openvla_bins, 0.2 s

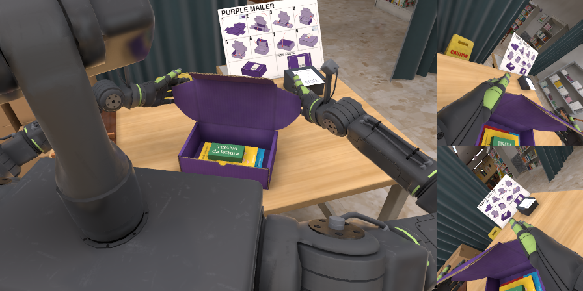R 146 -121 836, -83 -4 55, 52 -38 76, 30, tips 57 103 75, 27 143 97, 4 153 102, -17 144 98, -40 123 85. L -77 -144 884, 98 19 10, 0 44 -90, 28, tips 55 -104 74, 26 -140 101, 5 -153 102, -18 -145 97, -40 -123 85. Base. Camera 1461, -6 -76 -64

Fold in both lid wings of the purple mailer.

122 137 120 138 130 126 78 128 128 128 128 128 128 128 128 128 128 128 128 128 128 128 127 137 119 138 130 125 75 128 128 128 128 128 128 128 128 128 128 128 128 128 128 128 128 128 128
